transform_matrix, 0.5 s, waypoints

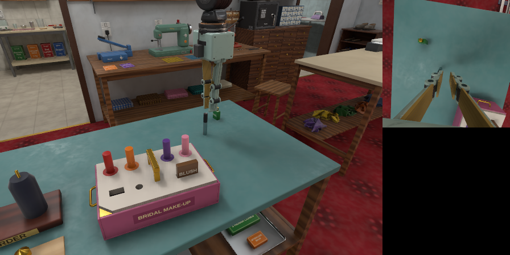R 850 329 145, -2 0 -100, -100 0 2, 23. Camera 228 739 478, 76 -41 -50, -47 -88 0
matrix: -0.005 -1.000 -0.017 0.850 -1.000 0.005 0.000 0.329 0.001 0.017 -1.000 0.145; gripper: 0.023

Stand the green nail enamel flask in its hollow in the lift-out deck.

matrix: 0.049 -0.999 0.002 0.966 -0.999 -0.049 -0.002 0.219 0.002 -0.002 -1.000 0.096
